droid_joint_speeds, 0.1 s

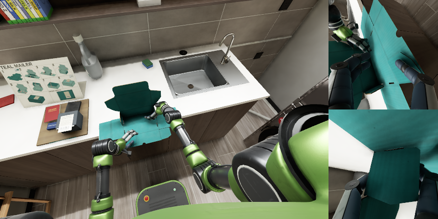R joints -8 2 85 19 -19 -145, 630 -55 944, 45 65 -61, -88 43 -19, 54, tips 0 -15 147, 12 56 146, -12 56 146. L joints -6 -16 115 11 -87 -44, 451 80 955, 53 -64 -56, -35 43 -83, 56, tips 0 36 145, 12 -36 147, -12 -37 147. Torso joints 749. Base. Camera 97 -19 1743, 53 -14 -83, -26 -97 0

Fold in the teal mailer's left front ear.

[0.00, 0.00, 0.01, -0.01, 0.00, 0.01, 0.69, 0.000, 0.000, 0.000, 0.000, 0.000, 0.000, 0.000, 0.000, 0.000, 0.13, -0.30, 0.15, 0.22, 0.32, -0.16, 0.54, 0.000, 0.000, 0.000, 0.000, 0.000, 0.000, 0.000, 0.000, 0.000, 0.000, 0.000, 0.000, 0.00]
